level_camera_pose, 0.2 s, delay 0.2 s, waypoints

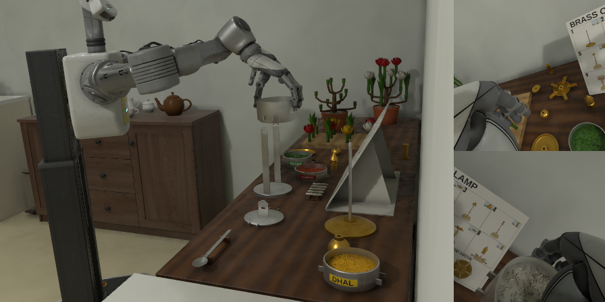R 132 204 1293, 2 100 0, 88 -2 -47, 104, tips 9 -10 132, 28 112 132, 7 117 133, -13 113 129. L 142 190 1778, 0 100 0, -99 0 -17, 104, tips 9 10 133, 25 -112 135, 7 -113 135, -11 -113 131. Base. Camera 531, -2 25 97, 100 7 0
R533551573502600500588498453104t500500500i500500500m500500500r500500500 L536548694500600500401500483104t500500500i500500500m500500500r500500500 B500500500

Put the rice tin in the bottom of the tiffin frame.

R533553597502600500588498453093t504523501i497477503m500476501r502477502 L536548695500600500401500483104
